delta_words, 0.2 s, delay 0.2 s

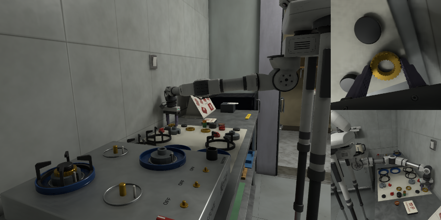R 29 348 1399, 0 100 0, -81 0 59, 57. Base. Camera 372, -1 18 98, 100 5 0

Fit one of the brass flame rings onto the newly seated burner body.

R up 14 near 2 tipaway 0 close 10 B500500500
